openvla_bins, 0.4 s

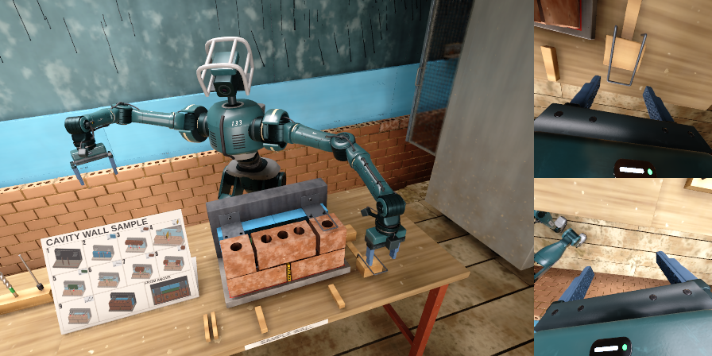R -656 -6 1113, 7 87 49, -80 35 -49, 110. L 370 258 924, 8 86 51, 96 -20 19, 75. Base. Camera 1555, -7 -86 -51

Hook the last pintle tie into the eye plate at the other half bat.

128 128 128 128 128 128 254 128 128 128 128 128 128 175 128 128 127
